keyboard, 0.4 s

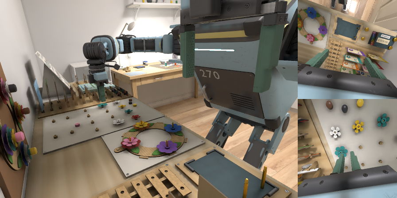R -227 247 763, 0 100 -1, 50 -1 -87, 19. L 98 59 258, 0 100 0, 55 0 -84, 110. Base. Camera 298, -2 33 94, 100 7 0

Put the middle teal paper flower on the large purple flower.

R> a8 f9 w17
